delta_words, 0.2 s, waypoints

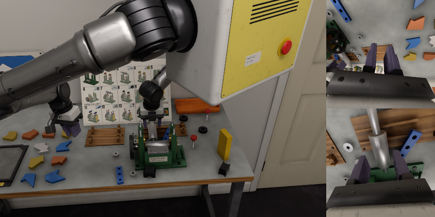R -52 746 958, -1 99 13, 100 -1 9, 50. L -331 649 787, 15 99 2, -93 13 34, 18. Base. Camera 830, 0 57 82, 100 1 0

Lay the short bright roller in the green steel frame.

R down 3 tipaway 0 L left 13 up 7 near 4 tipnear 1 cw 5 tipleft 8 B500500500
